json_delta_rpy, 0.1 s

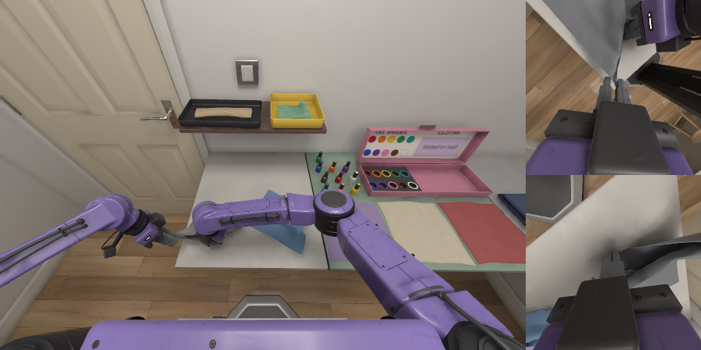R 366 181 14, 6 12 -99, 36 92 14, 2. L 335 299 101, 0 -34 -94, -77 -60 22, 11. Base. Head 0 50. Camera 127 0 678, 64 0 -77, 0 -100 0

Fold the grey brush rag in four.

{"right": {"position": {"x": -1.1, "y": -2.0, "z": 5.7}, "rotation": {"roll": -0.3, "pitch": 0.2, "yaw": -0.8}, "grip": 0.01}, "left": {"rotation": {"roll": 0.2, "pitch": 0.0, "yaw": -0.2}, "grip": 0.08}}
